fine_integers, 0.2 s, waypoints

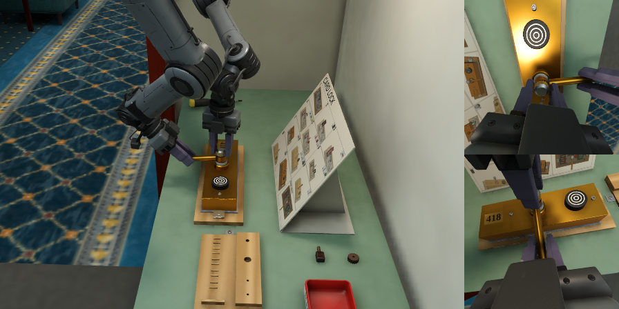R 158 48 84, 71 -1 -71, 0 -100 0, 21. L 250 48 115, 0 0 -100, -96 27 0, 33. Base. Camera 288 -1109 849, -1 84 -54, 100 2 2
15808,4778,8445,28979,-45,11997,2086,24960,4756,11468,18981,-25020,2,3300,0,0,0

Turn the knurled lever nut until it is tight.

15793,4768,8446,28990,-47,11990,2086,24969,4772,11448,24042,-20204,9,3300,9,-1,0
